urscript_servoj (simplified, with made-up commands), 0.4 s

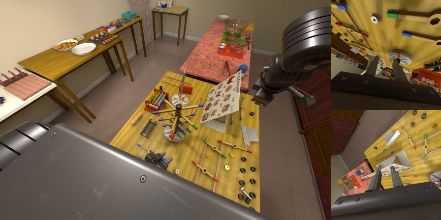R joints 129 16 -124 117 -74 0 116, 547 -223 420, 41 -29 -86, -81 32 -49, 26. L joints -13 24 -79 136 69 -44 -13, 259 73 121, 66 -37 -65, 31 93 -21, 38. Torso joints 934. Base. Head 22 54. Camera 118 28 760, 55 22 -81, 37 -93 0
right: servoj([2.2472, 0.2767, -2.1608, 2.0412, -1.2941, 0.0079, 2.0321])
right: rq_move(195)
left: servoj([-0.2190, 0.4172, -1.3810, 2.3704, 1.2118, -0.7691, -0.2263])
left: rq_move(166)
set_torso([0.934])
set_base([0.000, 0.000, 0.0000])
set_head([0.3840, 0.9419])

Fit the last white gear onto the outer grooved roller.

right: servoj([2.2447, 0.2729, -2.1612, 2.0364, -1.2938, 0.0076, 2.0311])
left: servoj([-0.4845, 0.1346, -1.2651, 2.2315, 1.2047, -0.6078, -0.6488])
set_base([0.000, 0.000, -0.0005])
set_head([0.3830, 0.9422])
